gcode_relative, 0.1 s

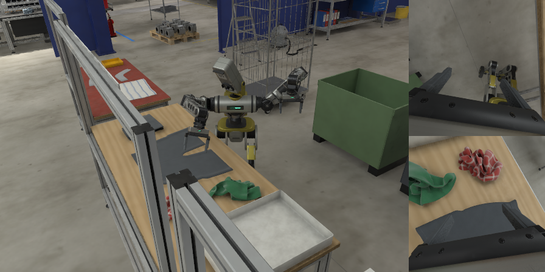R 665 -212 999, 49 -16 -86, 25 -91 32, 110. L 300 349 1049, 0 0 -100, 0 -100 0, 110. Base. Camera 2153 45 1977, -85 -12 -51, -10 99 -6

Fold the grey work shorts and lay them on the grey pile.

T1 G91 G1 X7.1 Y-23.4 Z-10.7 A1.9 B-2.6 C-7.0 S110.0
